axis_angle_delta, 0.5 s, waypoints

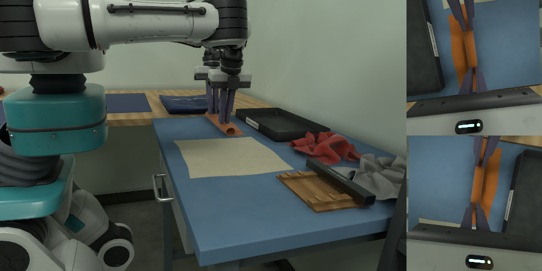R 505 92 862, 1 21 -98, 100 -5 0, 9. L 512 220 861, -1 -21 -98, -100 5 0, 9. Base. Camera 163 -715 1087, 30 90 -31, 95 -31 3

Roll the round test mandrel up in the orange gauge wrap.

right position: 2.3 -0.1 -0.1; rotation: 0.77 0.47 0.42 0.1; gripper: 1.0
left position: 2.3 -0.1 -0.1; rotation: 0.17 0.93 -0.34 0.2; gripper: 1.0
base: 0.0 0.0 0.0
